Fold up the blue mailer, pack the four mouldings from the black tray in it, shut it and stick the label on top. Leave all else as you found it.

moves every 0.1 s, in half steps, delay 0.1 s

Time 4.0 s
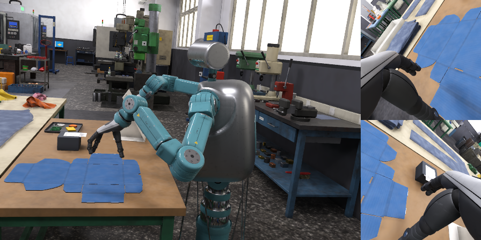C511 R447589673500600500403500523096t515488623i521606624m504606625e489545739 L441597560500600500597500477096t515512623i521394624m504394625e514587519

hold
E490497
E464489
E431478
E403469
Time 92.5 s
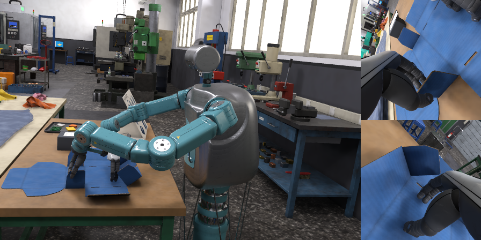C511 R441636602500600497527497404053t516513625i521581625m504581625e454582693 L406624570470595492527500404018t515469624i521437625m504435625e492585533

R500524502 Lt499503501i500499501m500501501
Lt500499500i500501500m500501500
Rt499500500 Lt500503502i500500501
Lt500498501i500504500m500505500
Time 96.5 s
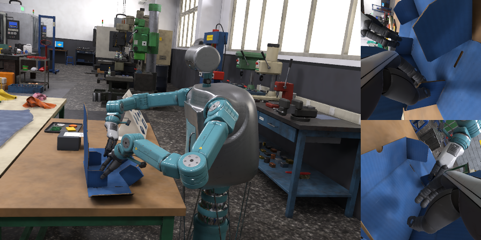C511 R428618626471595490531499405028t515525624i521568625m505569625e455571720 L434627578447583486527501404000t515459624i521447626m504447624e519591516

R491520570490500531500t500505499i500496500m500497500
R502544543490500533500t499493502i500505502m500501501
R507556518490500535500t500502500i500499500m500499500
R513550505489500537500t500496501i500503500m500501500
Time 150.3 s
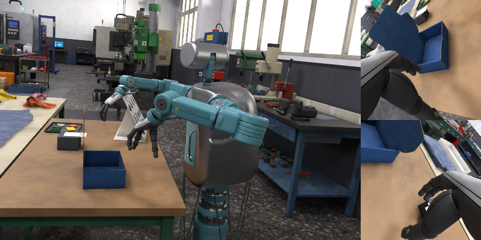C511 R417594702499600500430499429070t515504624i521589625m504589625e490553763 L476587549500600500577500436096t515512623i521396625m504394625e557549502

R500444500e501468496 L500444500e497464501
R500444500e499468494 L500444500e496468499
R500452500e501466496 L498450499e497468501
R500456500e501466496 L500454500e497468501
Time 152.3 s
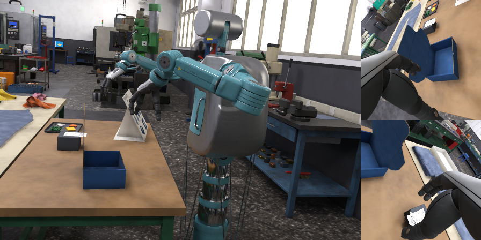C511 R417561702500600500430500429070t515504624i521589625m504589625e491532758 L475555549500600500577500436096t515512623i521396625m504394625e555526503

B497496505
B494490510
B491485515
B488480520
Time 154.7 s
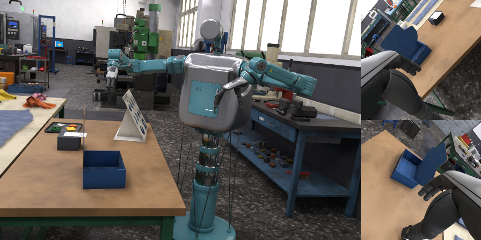C511 R415561712500600500499500400070t515504624i521589625m504589625e429532803 L563555642499600500600501508096t515512623i521396625m504394625e652526665

B468445555
B469447553
B471450550
B473454546
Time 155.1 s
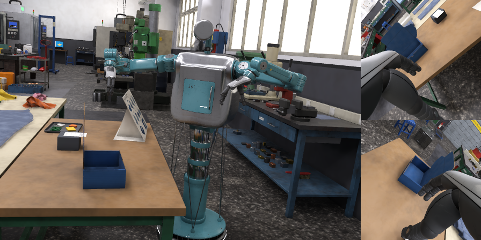C511 R413561714500600500516500401070t515504624i521589625m504589625e411532806 L571555671500600500597501525096t515512623i521396625m504394625e655526708

B475458542
B477462539
B479466535
B482470530
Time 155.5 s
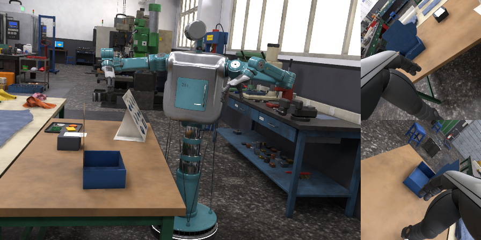C511 R411561715500600500529500404070t515504624i521589625m504589625e397532806 L574555693500600500593500537096t515512623i521396625m504394625e652526741

B485475525
B488480520
B490485516
B493490511
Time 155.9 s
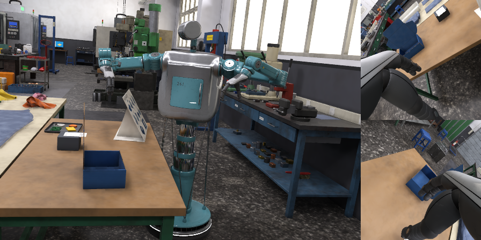C511 R410561716500600500536500407070t515504624i521589625m504589625e389532805 L574555706500600499590500544096t515512623i521396625m504394625e648526761

B497495505
hold
hold
hold
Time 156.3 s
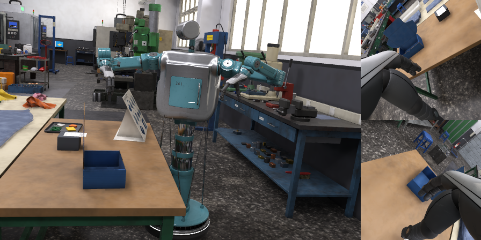C511 R410561716500600500538500408070t515504624i521589625m504589625e387532805 L574555710500600500589500546096t515512623i521396625m504394625e647526766

hold
hold
hold
hold
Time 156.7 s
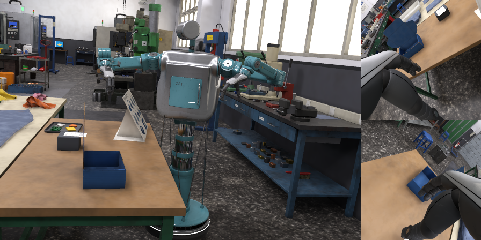C511 R410561716500600500538500408070t515504624i521589625m504589625e387532805 L574555710500600500589500546096t515512623i521396625m504394625e647526766

hold
R466518526500516500500t500502500i500499500
R432536551500532500500t500506500i500497500m500498499
R415542564498540500500t500502500i500498500m500498500
R417542565498540500500
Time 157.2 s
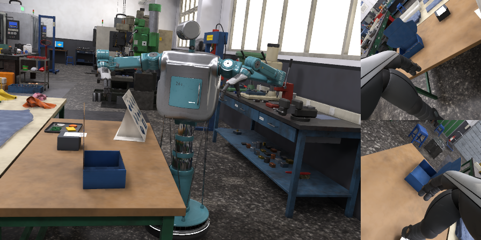C511 R403565721500600500527500404067t515506624i521588625m504589625e385530813 L574555710500600500589500546096t515512623i521396625m504394625e647526766

R418544561498538500500
R418544561500538502500
R418542563500540502500
R418542563500540500500
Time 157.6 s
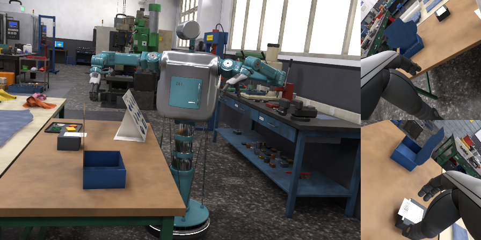C511 R385574734499600499499499400066t515507624i521587625m504588625e385520831 L574555710500600500589500546096t515512623i521396625m504394625e647526766

R418544563498540500500
R418544561498540502500
R418544561500538502500
R420544563500538500500
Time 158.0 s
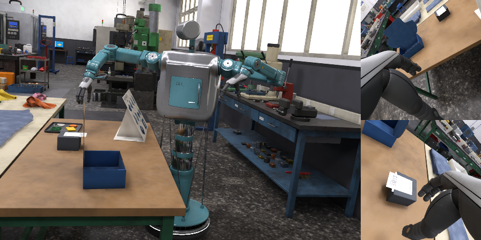C511 R368584747499600498470498405066t515507624i521587625m504588625e387512839 L574555710500600500589500546096t515512623i521396625m504394625e647526766

R425544568500540500500
R432542572500540502500
R441544578500538502500e505500517
R448544583500538500500
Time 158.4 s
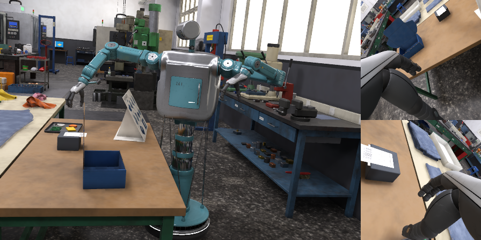C511 R352593762498600498444497417066t515507624i521587625m504588625e388509842 L574555710500600500589500546096t515512623i521396625m504394625e647526766

R453544588500540500500
R460546592500540502500
R464546593498540502500
R465542589498538500500
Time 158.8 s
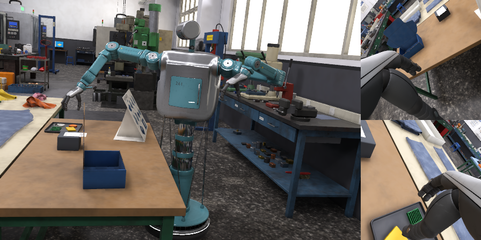C511 R342603780497600499423497437066t515507624i521587625m504588625e389509846 L574555710500600500589500546096t515512623i521396625m504394625e647526766

R478528557500524500500
hold
hold
hold
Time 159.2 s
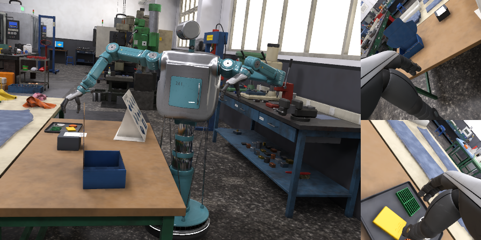C511 R337609793497600498413496451066t515507624i521587625m504588625e390511848 L574555710500600500589500546096t515512623i521396625m504394625e647526766

hold
hold
R498536500
R498572500500502500500
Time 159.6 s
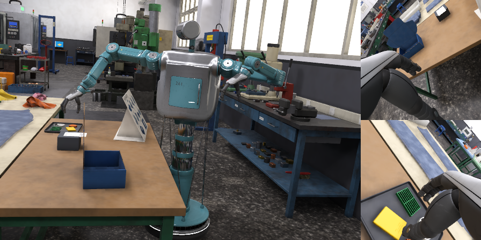C511 R337609793497600498413496451066t515507624i521587625m504588625e390511848 L574555710500600500589500546096t515512623i521396625m504394625e647526766

R498584500
R498576500
R500568500
R502562500
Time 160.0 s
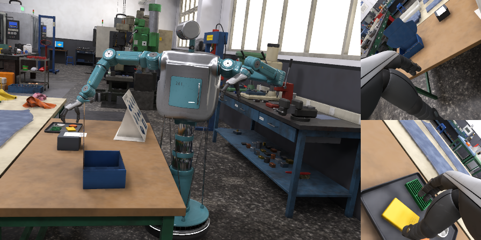C511 R336624793497600498412497452066t515507624i521587625m504588625e387521841 L574555710500600500589500546096t515512623i521396625m504394625e647526766

R500550500
R500536500
R500520500
hold
